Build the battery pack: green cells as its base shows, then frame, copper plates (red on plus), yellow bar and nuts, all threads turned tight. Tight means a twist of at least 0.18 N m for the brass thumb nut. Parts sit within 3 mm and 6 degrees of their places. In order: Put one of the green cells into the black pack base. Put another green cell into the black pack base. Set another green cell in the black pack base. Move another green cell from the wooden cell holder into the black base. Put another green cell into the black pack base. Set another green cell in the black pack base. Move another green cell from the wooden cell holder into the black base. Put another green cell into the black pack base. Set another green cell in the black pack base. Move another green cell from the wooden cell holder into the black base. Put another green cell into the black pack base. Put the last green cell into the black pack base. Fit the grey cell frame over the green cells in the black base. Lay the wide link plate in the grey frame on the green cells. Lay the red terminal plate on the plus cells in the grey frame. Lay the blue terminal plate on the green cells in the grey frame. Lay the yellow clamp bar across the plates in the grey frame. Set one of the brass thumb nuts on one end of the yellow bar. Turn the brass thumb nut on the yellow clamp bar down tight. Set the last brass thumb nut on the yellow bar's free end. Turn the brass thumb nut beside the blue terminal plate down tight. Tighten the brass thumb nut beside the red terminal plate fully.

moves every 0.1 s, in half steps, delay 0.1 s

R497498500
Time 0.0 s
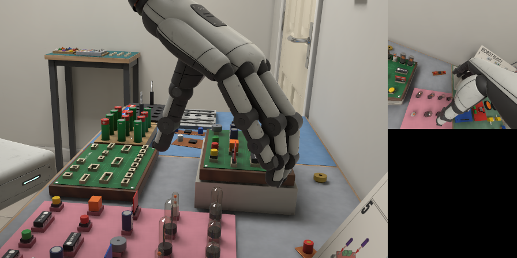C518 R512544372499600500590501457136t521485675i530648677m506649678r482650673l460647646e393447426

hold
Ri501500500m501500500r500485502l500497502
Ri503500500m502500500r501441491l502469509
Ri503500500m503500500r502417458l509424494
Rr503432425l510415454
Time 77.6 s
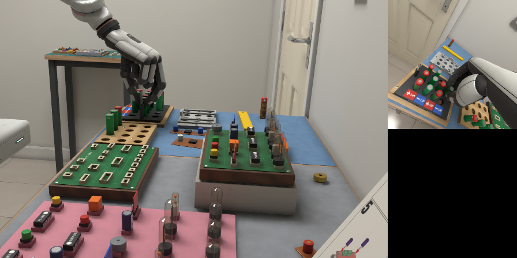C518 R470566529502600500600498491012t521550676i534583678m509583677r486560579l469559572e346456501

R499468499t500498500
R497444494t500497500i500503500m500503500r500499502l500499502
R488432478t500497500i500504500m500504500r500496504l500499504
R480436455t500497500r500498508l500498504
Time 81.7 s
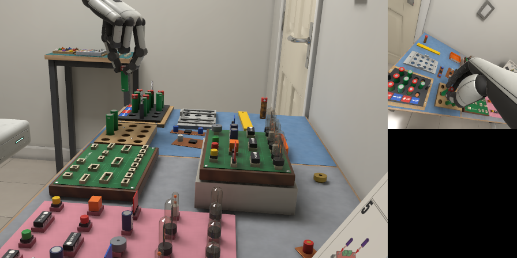C518 R463540513500600500591500459008t522551676i534579678m509581678r486560580l469559572e334457498

R555500587500544500500
R556502588500544500500
R552512581501540501500
R535546553501528501500
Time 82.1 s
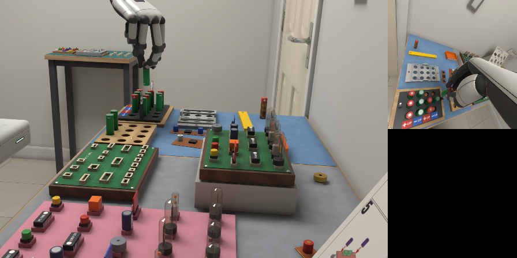C518 R474540529501600500575499434008t522551676i534579678m509581678r486561580l469559572e353456504

R514574522500516500500
R504568504
R499546499
R497522497
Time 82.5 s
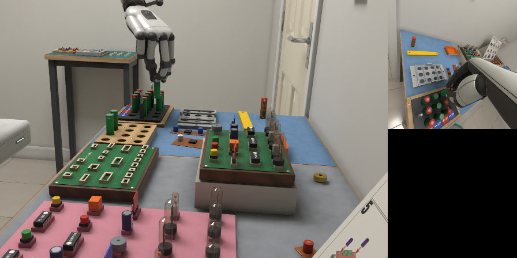C518 R479553537500600499564499423008t522551676i534579678m509581678r486561580l469559572e367458512

R497508497
hold
R497500497
hold
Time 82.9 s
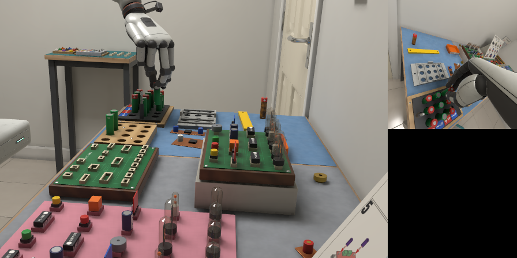C518 R479556537500600500564499423008t522551676i534579678m509581678r486561580l469559572e367458512

hold
R499500499
R499512499499500501500
R501526499497500503500i499496498m499494497
R501530499
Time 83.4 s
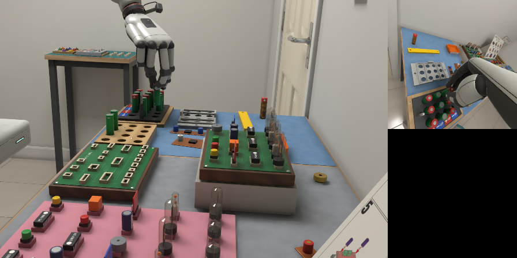C518 R479558537500600499564499423008t522551676i534579678m509581678r486561580l469559572e369459513

R499524499
R497520497
R499520499
R499512499
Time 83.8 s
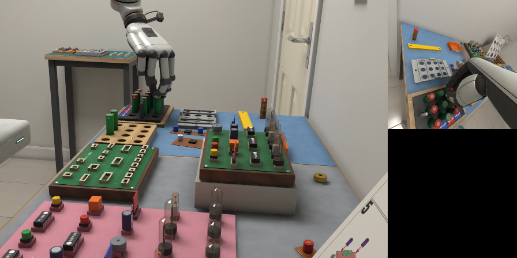C518 R479564537499600498564499423008t522551676i534579677m509581677r486561580l469559572e371459514

hold
hold
hold
R499502499t500508498i499497499m500496498
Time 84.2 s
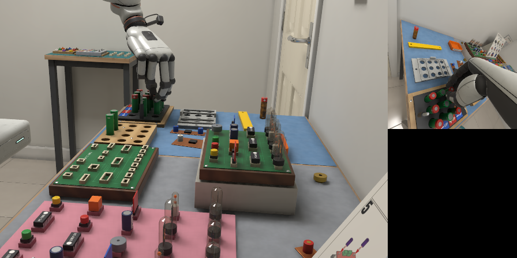C518 R479565537499600498564499423008t522551676i534579677m509581677r486561580l469559572e371459514

R499506499t500503500i500499500m500499500
Rt500499500i500501500m500501500
Rt500498500i500501500m500501500
R497498497i500502500m500502500
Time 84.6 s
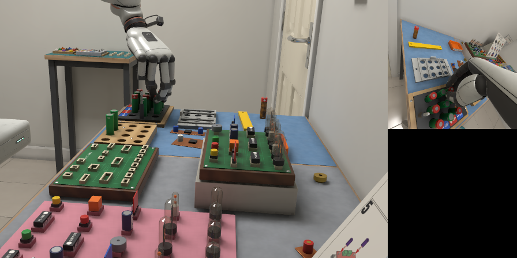C518 R479566537499600498564499423011t522549676i534580677m509582677r486561580l469559572e371460515

R499492499t500498500i500503500m500502500
R499470499m500502500
R499448496t500498500
R491432480t500497500i500505500m500504500r500499502l500499502
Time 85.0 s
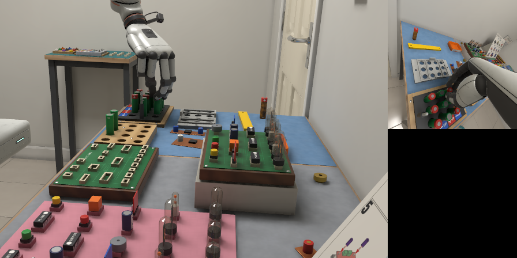C518 R479562537499600498564499423015t522547676i534583677m509585677r486561580l469559572e370459514

R483430463i500505500m500504500r500499505l501497508
R471454438t500498500i500505500r500498505l500498505
R463486417r500497509l501497505
R458500406r500498507l501498504
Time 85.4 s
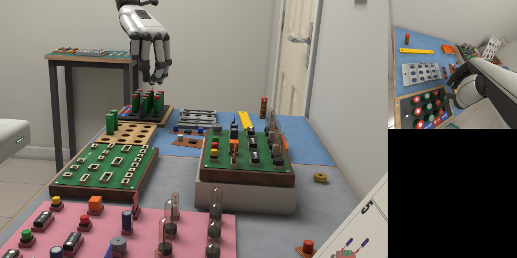C518 R473550525499600499564500423023t521545676i534589677m509589677r486558586l469556578e358456507

R458498406501500499500r500499507l501498504
R458498409r500500503
R458498409r500500502l501500502
R459500410
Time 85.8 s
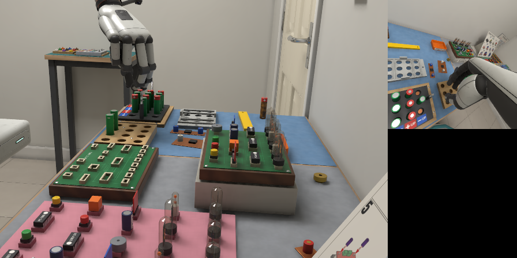C518 R465550507500600500565500424023t521544676i534589677m509589677r486557593l470554582e347456502

R459502410l500501502
R461512414
R466524423499500499500
R478532451
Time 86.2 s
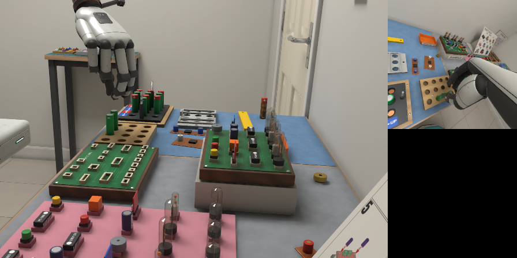C518 R457552488500600501565500424023t521544676i534589677m509589677r486557593l469555585e334457500

R490532479
R497522494
R499510499
R500502500
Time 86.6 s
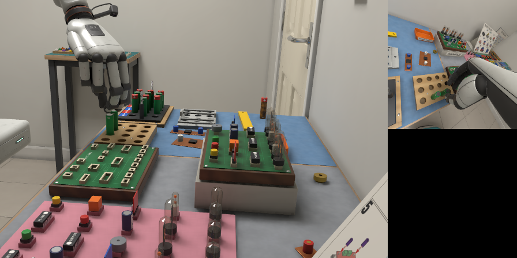C518 R455558484500600500565500424023t521544676i534589677m509589677r486557594l469555585e332457501

hold
hold
hold
R501510499
R503522500t500501500i499499500m500498500
